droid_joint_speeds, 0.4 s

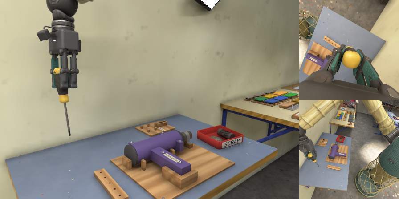R joints 134 23 18 83 -23 -61 -63, 839 -279 287, -9 17 -98, 95 -28 -13, 31. Torso joints 710. Base. Camera 344 240 411, 38 -89 -25, -92 -39 1

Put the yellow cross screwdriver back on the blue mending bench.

[-0.22, 0.01, 0.34, -0.22, -0.13, -0.16, -0.82, 0.80, 0.000, 0.000, 0.000, 0.000]
